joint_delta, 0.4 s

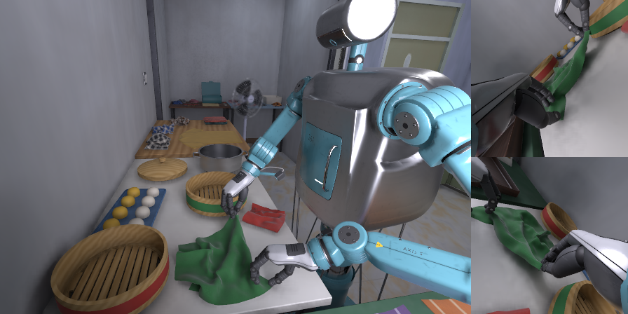R joints 35 19 -65 122 3 -85 48, 397 6 852, 9 4 -99, 91 41 10, 0, tips 14 42 124, 21 49 125, 4 44 124. L joints -12 56 -37 132 -31 -42 71, 348 209 801, 36 -9 -93, -90 24 -37, 22, tips 15 -30 124, 21 -67 125, 4 -67 125. Torso joints 304. Base. Camera 510 601 1274, -18 -92 -36, -98 18 3

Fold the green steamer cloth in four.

Rt504525488i499482491m501494497 L449441536476372522559510t500509501i500499500m500499500 B500500500
